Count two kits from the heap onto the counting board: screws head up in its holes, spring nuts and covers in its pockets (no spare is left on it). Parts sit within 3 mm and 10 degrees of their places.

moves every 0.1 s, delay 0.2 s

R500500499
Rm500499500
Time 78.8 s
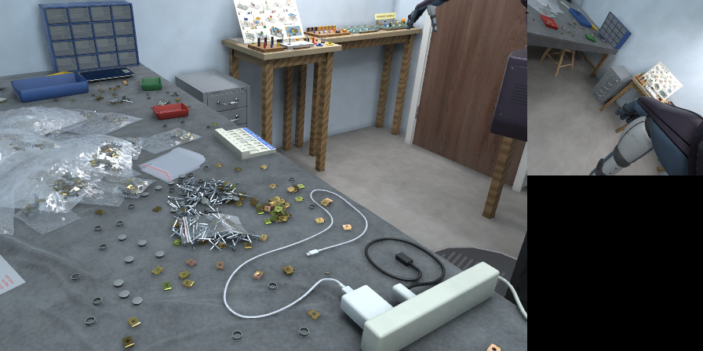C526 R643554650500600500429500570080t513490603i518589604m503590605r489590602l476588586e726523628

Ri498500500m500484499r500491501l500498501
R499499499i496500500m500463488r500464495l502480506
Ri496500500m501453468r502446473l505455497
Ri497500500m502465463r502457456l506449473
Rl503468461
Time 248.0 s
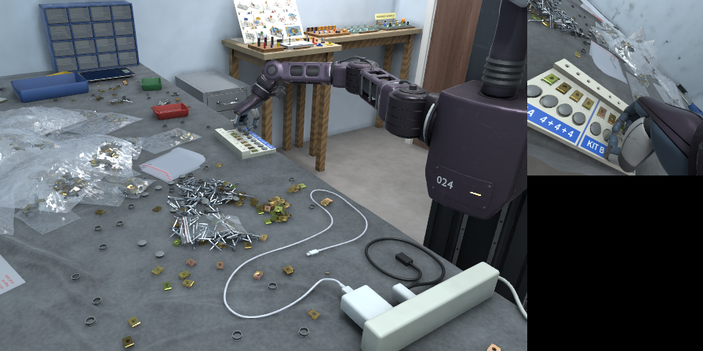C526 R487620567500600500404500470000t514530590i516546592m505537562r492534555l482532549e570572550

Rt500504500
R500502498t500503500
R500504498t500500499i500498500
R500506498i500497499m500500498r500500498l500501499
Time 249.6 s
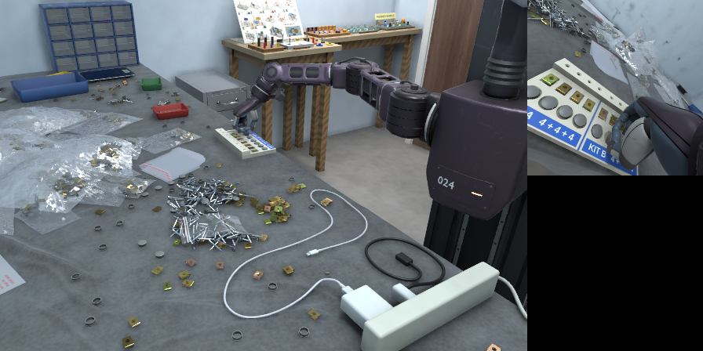C526 R487621566499600500404499470000t514536586i516545590m505537559r492534552l482533547e570573550

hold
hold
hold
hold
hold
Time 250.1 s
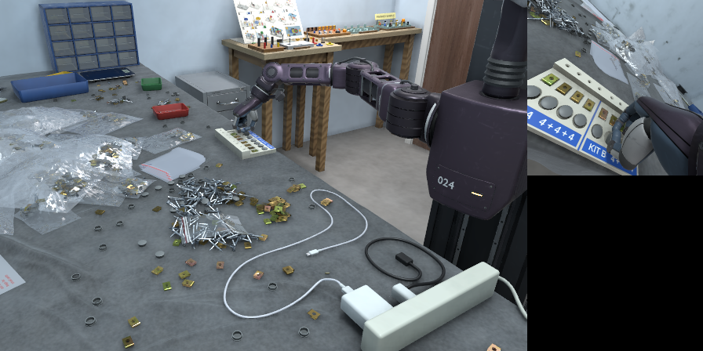C526 R487621566499600500404499470000t514536586i516545591m505537559r492534552l482533547e570573550

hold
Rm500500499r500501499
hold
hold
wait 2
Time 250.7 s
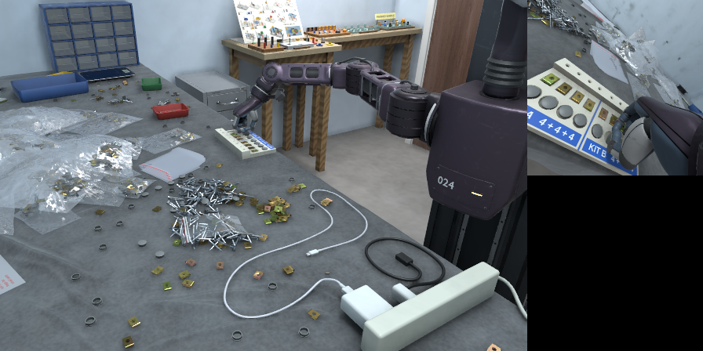C526 R487621566499600500404499470000t514536586i516546591m505537558r492535551l482533547e570573550

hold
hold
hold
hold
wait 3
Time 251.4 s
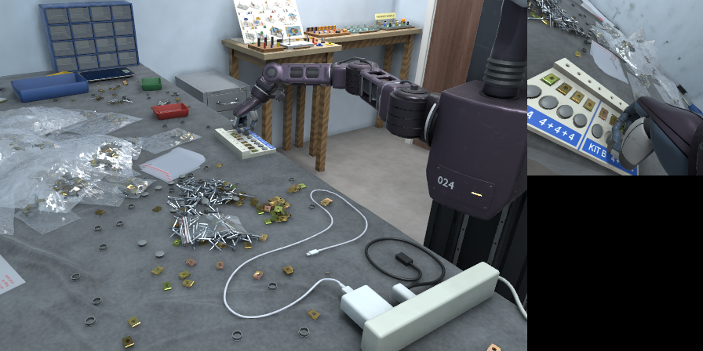C526 R487621566499600500404499470000t514536586i516546591m505537558r492535551l482533547e570573550

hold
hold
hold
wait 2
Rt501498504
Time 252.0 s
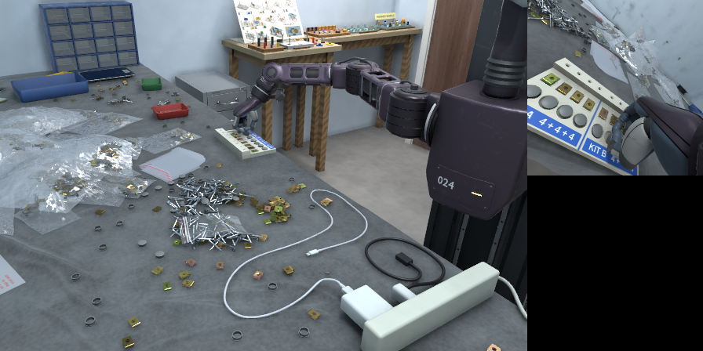C526 R487621566499600500404499470000t514536585i516546592m505537558r492535551l482533547e570573550

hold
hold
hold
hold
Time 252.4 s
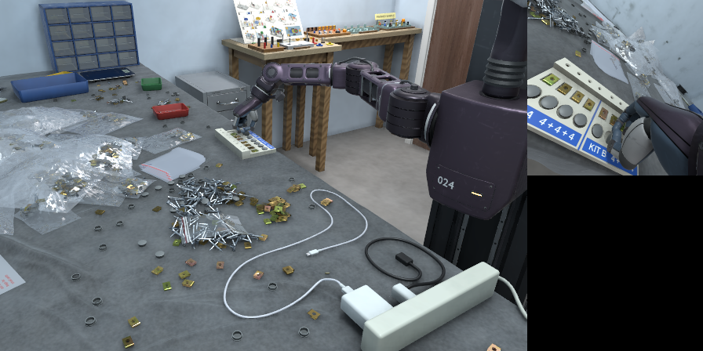C526 R487621566499600500404499470000t514537585i516546592m505537558r492535551l482533547e570573550

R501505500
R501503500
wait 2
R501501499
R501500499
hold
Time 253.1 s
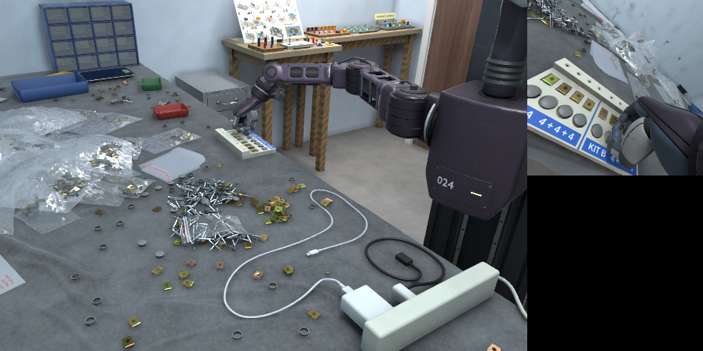C526 R487621566500600500404500470000t514536587i516546592m505537558r492535551l482533547e570573550

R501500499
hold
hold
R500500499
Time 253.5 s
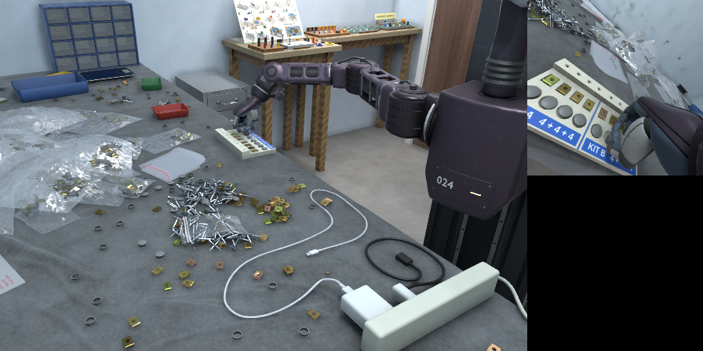C526 R487620566500600500404500471000t515536588i516545592m505537558r492535551l482533547e570573550

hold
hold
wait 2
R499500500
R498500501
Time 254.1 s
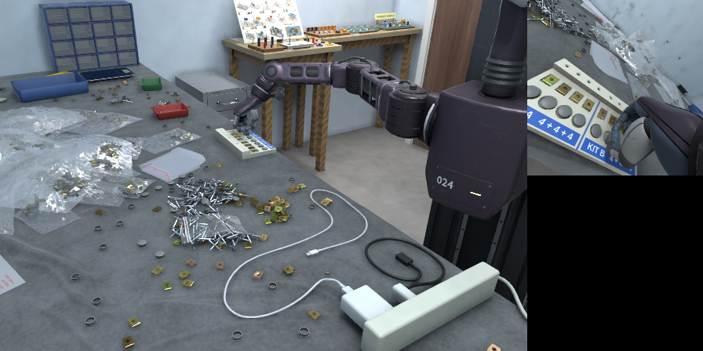C526 R487620566500600500404500470000t515535588i516545592m505537558r492535551l482533547e570573550

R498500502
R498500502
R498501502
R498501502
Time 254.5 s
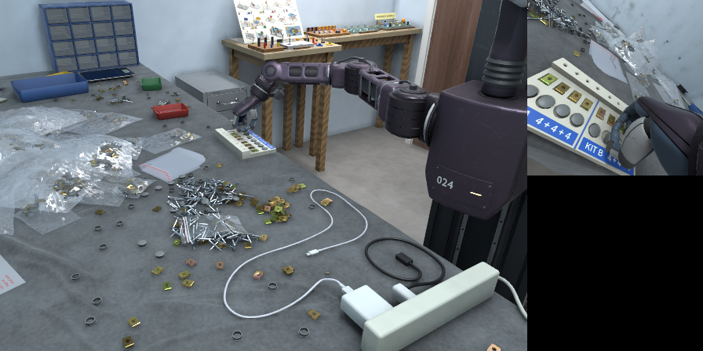C526 R486620567500600500404500470000t515535588i516545592m505537558r492535551l482533547e569573550

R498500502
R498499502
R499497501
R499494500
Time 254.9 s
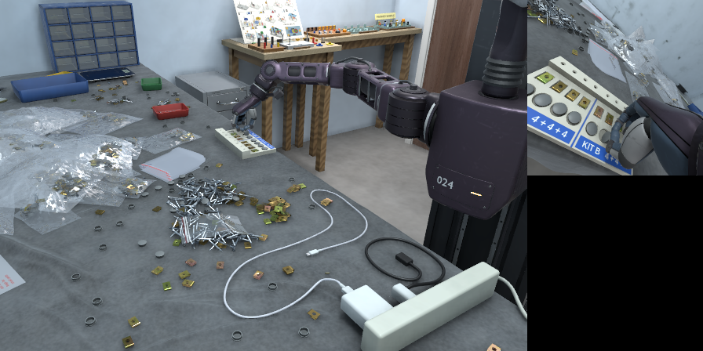C526 R486620569500600500404500470000t515535589i516545592m505537558r492535551l482533547e568573550

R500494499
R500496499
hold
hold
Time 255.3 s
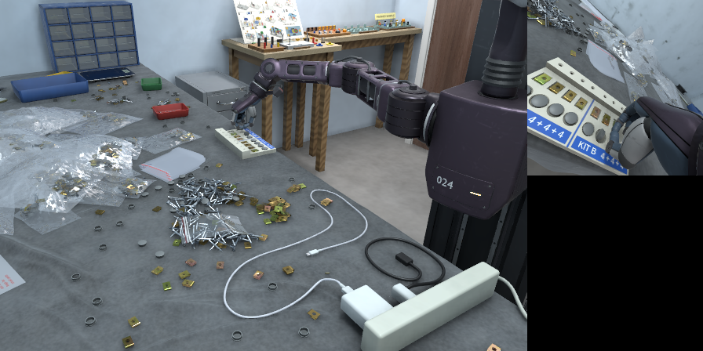C526 R486618569500600500404500470000t515535589i516545592m505537558r492535551l482533547e567572550

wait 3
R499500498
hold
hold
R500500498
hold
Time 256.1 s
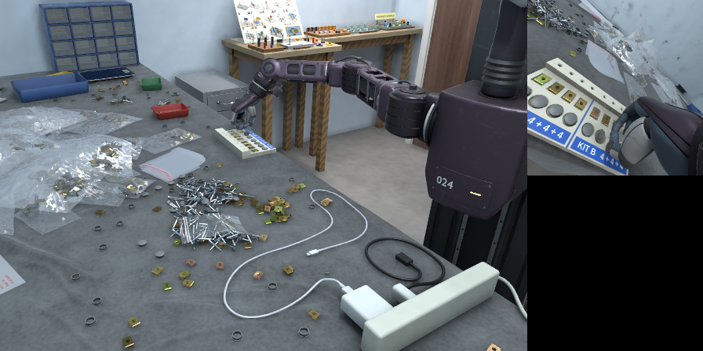C526 R485619569500600500404500470000t515535589i516545592m505537558r492535551l482533547e567572550

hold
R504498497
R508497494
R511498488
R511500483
